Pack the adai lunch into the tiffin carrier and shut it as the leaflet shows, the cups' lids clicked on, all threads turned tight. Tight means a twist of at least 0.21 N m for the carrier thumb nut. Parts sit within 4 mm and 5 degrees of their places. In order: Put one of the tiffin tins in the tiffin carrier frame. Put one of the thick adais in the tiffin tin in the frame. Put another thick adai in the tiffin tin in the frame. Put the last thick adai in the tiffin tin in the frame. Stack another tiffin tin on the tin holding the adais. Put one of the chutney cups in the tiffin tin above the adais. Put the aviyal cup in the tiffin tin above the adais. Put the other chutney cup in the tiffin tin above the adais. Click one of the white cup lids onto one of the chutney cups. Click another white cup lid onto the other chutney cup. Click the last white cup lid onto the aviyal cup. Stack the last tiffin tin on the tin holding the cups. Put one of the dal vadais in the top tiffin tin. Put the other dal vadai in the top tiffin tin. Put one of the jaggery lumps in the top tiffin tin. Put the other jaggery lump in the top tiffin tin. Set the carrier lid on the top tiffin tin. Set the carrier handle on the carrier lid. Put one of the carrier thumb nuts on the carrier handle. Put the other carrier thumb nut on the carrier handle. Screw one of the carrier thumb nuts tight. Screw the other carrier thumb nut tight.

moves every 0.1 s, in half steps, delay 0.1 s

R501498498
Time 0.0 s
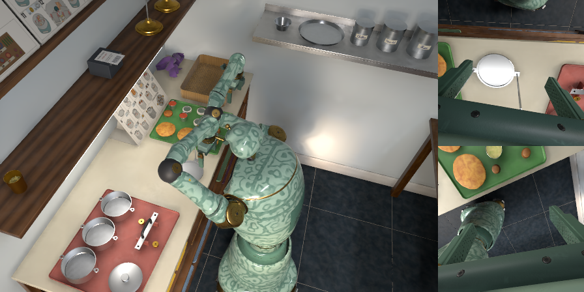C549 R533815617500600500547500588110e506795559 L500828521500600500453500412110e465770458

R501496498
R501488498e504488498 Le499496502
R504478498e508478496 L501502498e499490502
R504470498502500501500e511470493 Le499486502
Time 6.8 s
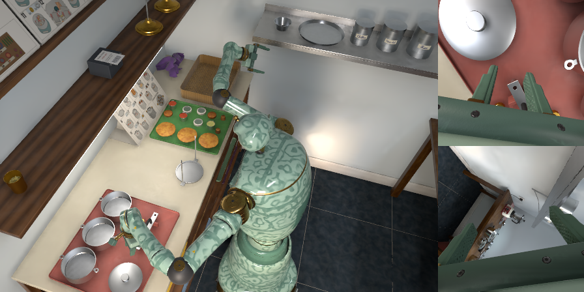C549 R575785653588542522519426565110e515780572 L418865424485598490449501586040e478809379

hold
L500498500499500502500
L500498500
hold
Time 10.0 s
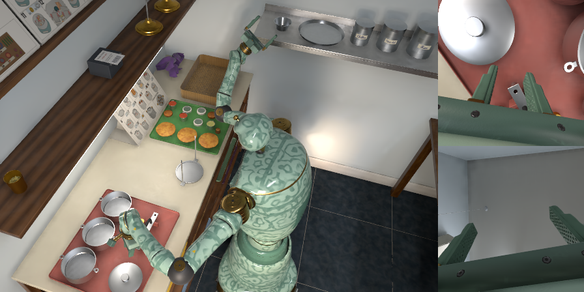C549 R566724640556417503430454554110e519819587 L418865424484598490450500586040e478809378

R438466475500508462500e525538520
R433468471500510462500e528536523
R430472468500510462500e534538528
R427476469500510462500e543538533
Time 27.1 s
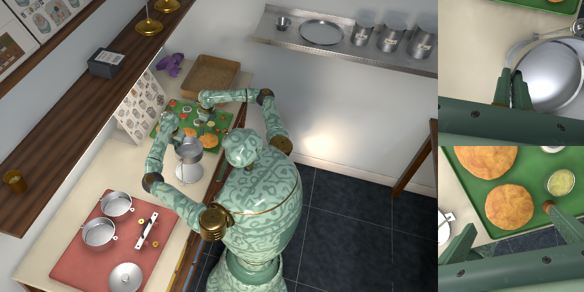C549 R498859601500600501540499591110e570798595 L461841550510597521593499463005e444809471

L501578498e496546492
L501584498
L503580497
L503578497
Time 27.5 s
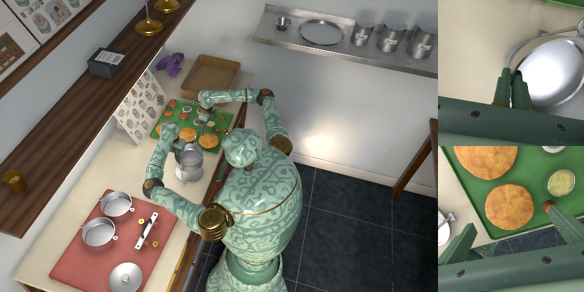C549 R498859602500600501540499591110e570798595 L461856550510597521593499463005e444817469

L503578497
L504574498
L504556498
L504534498
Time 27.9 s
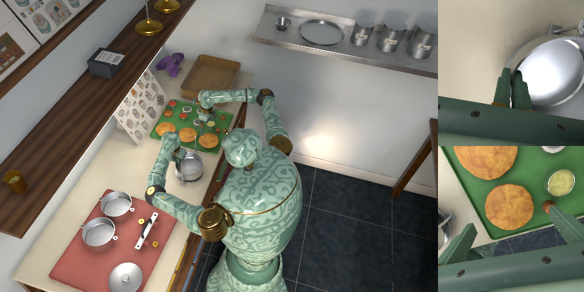C549 R498859602500600501540499591110e570798595 L461873550509597521593499464005e445827468

L504514498
L503512497500500500500
L503510497
hold
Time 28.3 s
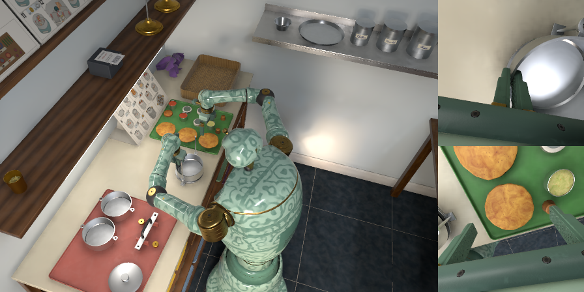C549 R498859601500600501540499591110e570798595 L461874551510597521593498463005e446830468

hold
L501504496
L500500497
hold
L500502497
L500504497
L500508497
hold
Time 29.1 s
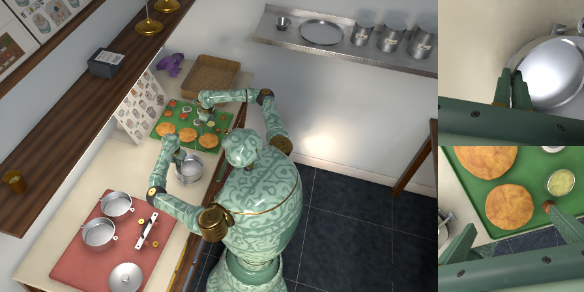C549 R498859601500600501540499591110e570798595 L461875550510597521593498463005e446830468

hold
L500498497496500505500
L500490497492502506500
L500486497488502508500
L500488497488502508500
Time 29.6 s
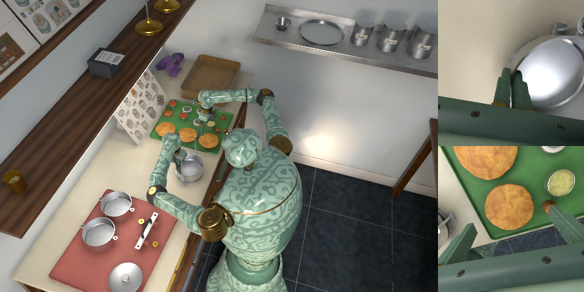C549 R498859601500600501540499591110e570798595 L461874550508598518593499463005e447829469

L500498500493500505500
L500506500
L501510498
L501510498
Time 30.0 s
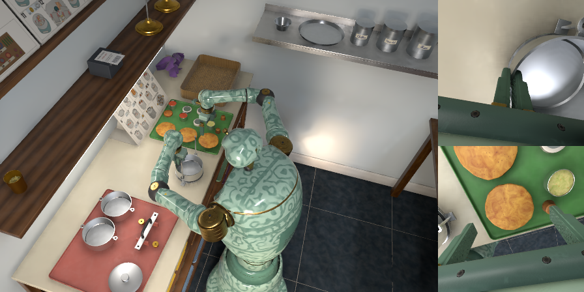C549 R498859601500600501540499591110e570798595 L461874550504599513593501463005e448826472

hold
hold
hold
L501500498499500502515
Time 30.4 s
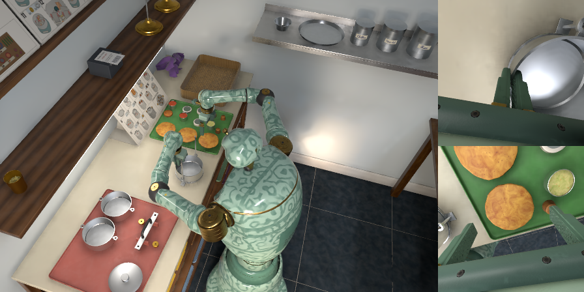C549 R498859601500600501540499591110e570798595 L461876550505599513593500463005e449827472

hold
hold
L500500500
L495480496502496501520
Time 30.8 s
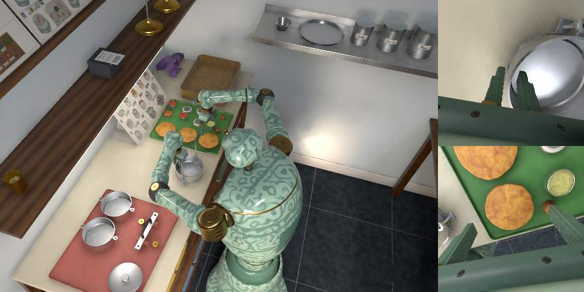C549 R498859601500600501540499591110e570798595 L461876550505599512593500463020e449827472

L489444488503486500500
L474424471503476500500
L455432448501472498500
L438456428501472498500
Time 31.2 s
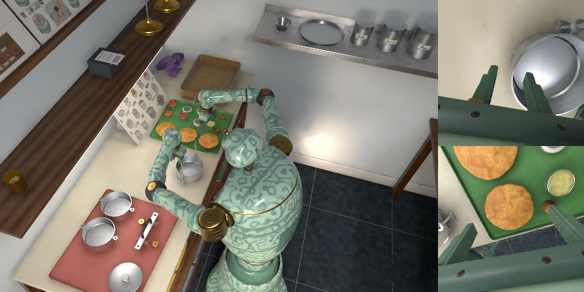C549 R498859601500600501540499591110e570798595 L458866547503599514596501471040e445822469

L428478418501472498500
L423490414501472498500
L425496415501472498500
L425496412500470500500
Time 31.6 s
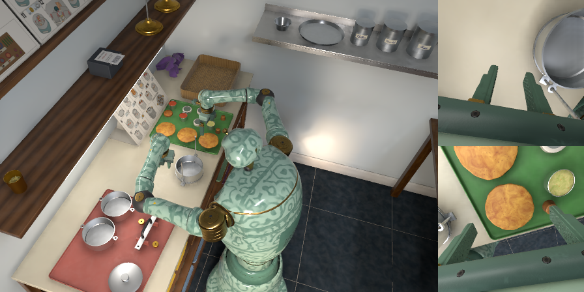C549 R498859601500600501540499591110e570798595 L442860529500599517600501494040e432819447

L425498412500470500500
L425498412500472500500
L423498411501472498500
L425498412501470498500
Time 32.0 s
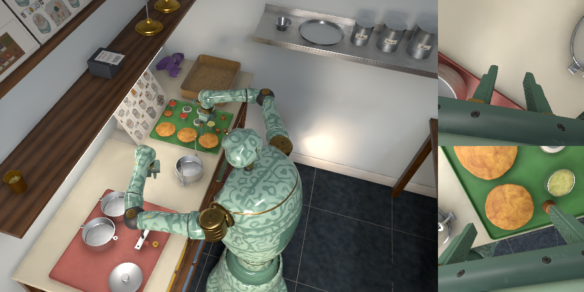C549 R498859601500600501540499591110e570798595 L428860514497598517599501512040e429818433

L423498414502470501500
L423496414502472501500
L428496415502472501500
L426498413502472501500
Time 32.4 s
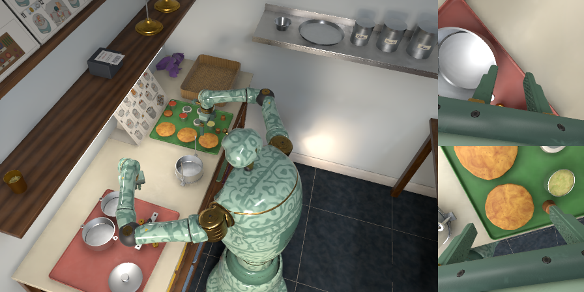C549 R498859601500600501540499591110e570798595 L412859496494598518594500533040e428818415

L426498413502472501500
L423496414500472500500
L425496415500472500500
L426496413500472503500
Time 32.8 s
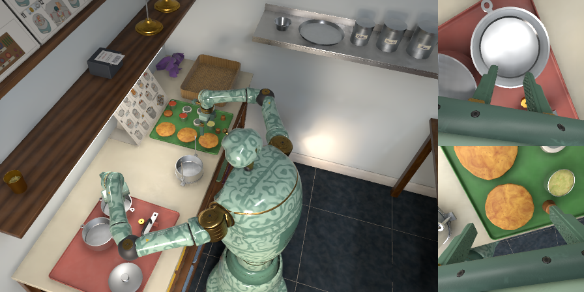C549 R498859601500600501540499591110e570798595 L396859477490598518586500552040e430817402

L426496413500472503500e513486459
L426496413500472503500
L428496415502472504500
R500514497 L426498413502470504500
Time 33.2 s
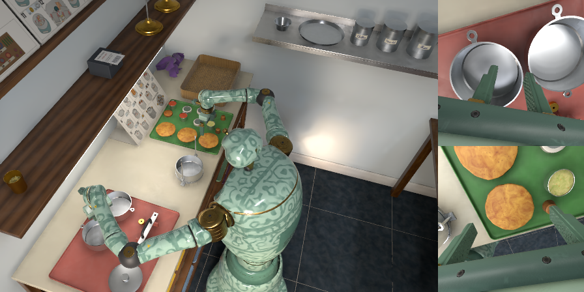C549 R498859601500600501540499591110e570798595 L380858459486598516573500568040e433814395

R497536495498498499500 L425496412500470503500
R495552493498496499500 L430496419500474503500
R495554493497494500500 L436496427500476503500
R498540493 L455498445500482503500
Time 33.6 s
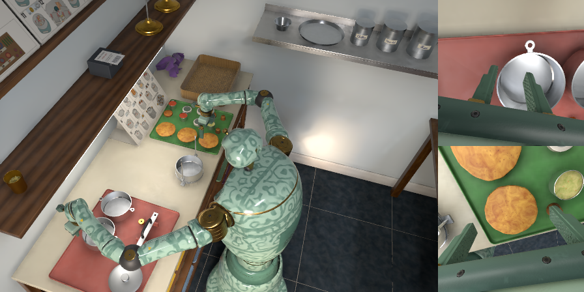C549 R497866601500600501539499592110e568801595 L364858441481597514557500582040e433814393

R498518496 L479498475
L497498495499498502500
L502498501
hold
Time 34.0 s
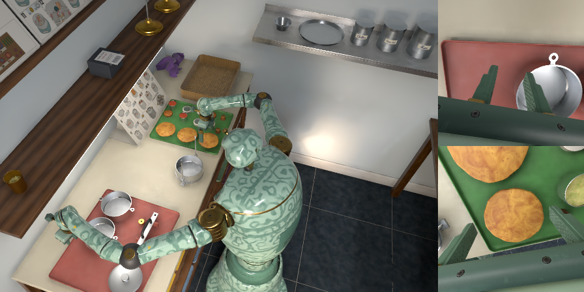C549 R497871600500600500538500593110e568804595 L358858434479597512551500586040e433814394

hold
hold
R503496500 L499498504
hold
hold
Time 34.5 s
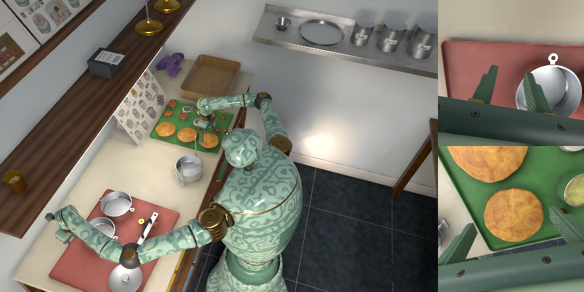C549 R497871600500600500538500593110e568804595 L358858435479597512551500586040e432814394

hold
R494522501
R489544504
R488554505
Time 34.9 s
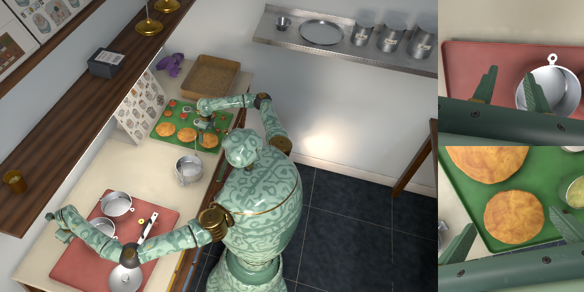C549 R496876600500600500538500593110e566807595 L358857435479597512551500586040e433814394

R492546504
R500530500
R505512497
R505502497
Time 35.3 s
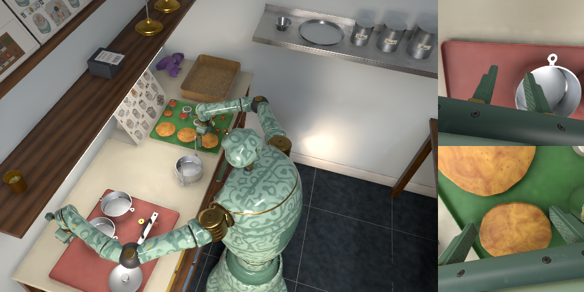C549 R495882601500600500537500593110e564810594 L358857435479597512551500586040e432814394

hold
hold
R500500500500500500489
hold
hold
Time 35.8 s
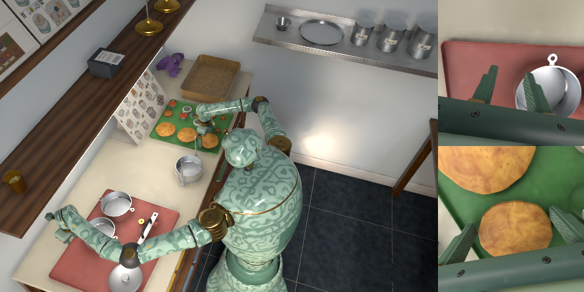C549 R495883600500600500538500593107e565810595 L358857435479597512551500586040e432814394

hold
R498478499
R494440498
R476414488
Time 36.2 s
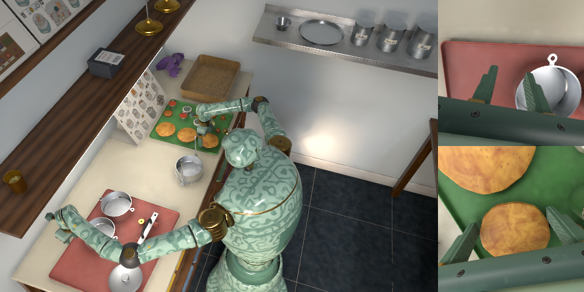C549 R495880600500600500538500593102e565808595 L358858435479597512551500586040e432814394

R452416473
R428434462
R410456455
R409476454502500501500
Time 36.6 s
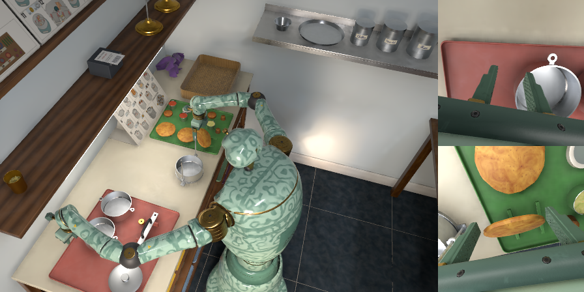C549 R485865596500600500538500593099e557802593 L358857435479597512551500586040e433814394

R442490470
R482498488
hold
hold
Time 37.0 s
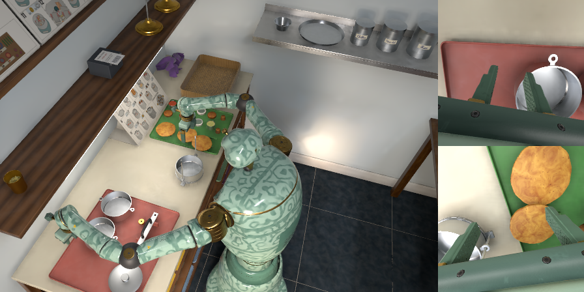C549 R473862589500600501538500593099e545800588 L358858435479597512551500586040e432814394

hold
R528518510500500500511
R558538521
R569544526
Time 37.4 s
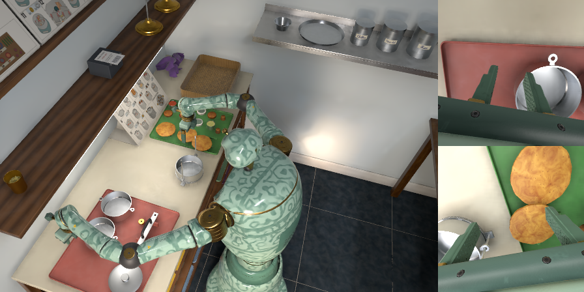C549 R475863590500600501538500593104e547801589 L357858434479597512551500586040e433814394

R560540521498500499500
R537524512
hold
hold
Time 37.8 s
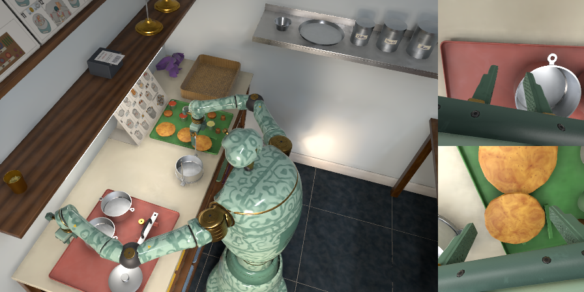C549 R487872594500600500538500593110e558805593 L358857435479597512551500586040e433814394

hold
R493520502
R486540504
R488548505
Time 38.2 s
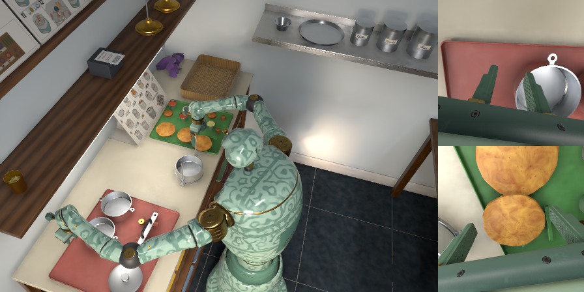C549 R485876595500600500538500593110e556808592 L358857435479597512551500586040e433814394

R495542503
R501526498
R505512497
hold
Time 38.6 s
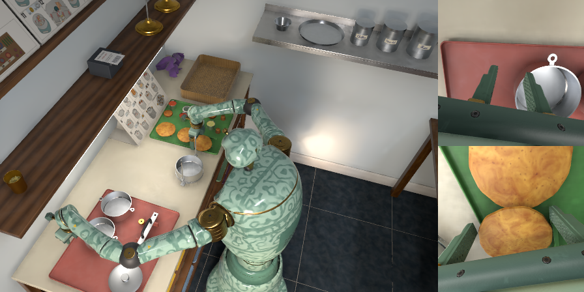C549 R485882595500600500538500593110e555811592 L358857435479597512551500586040e432814394

hold
hold
R501498498500500500489
hold
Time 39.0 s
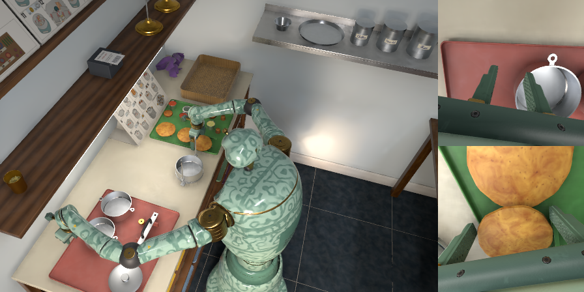C549 R485882595500600500538500593108e555811592 L358857435479597512551500586040e433814394

hold
hold
R500480500
R498444499
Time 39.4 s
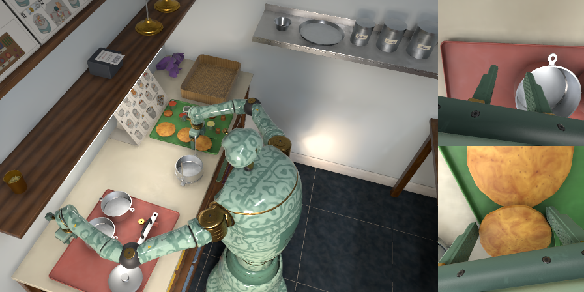C549 R485882595500600500538500593102e555811592 L358858435479597512551500586040e432814394

R488416490
R472408477
R451418465
R434438454
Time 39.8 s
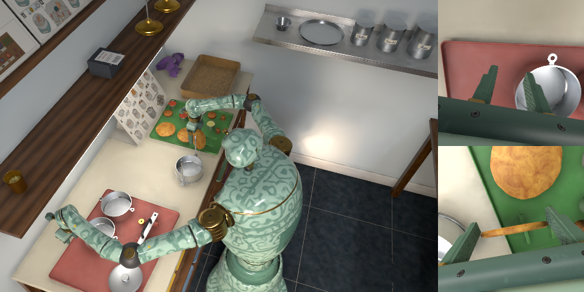C549 R481866592500600500538500593099e554804592 L358857435479597512551500586040e433814394

R445466460
hold
R497498497
hold
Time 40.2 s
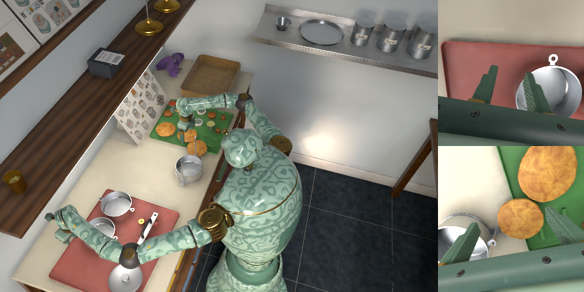C549 R472859586501600500538500593099e544799587 L358858435479597512551500586040e432814394

hold
hold
hold
R520522498500500500511
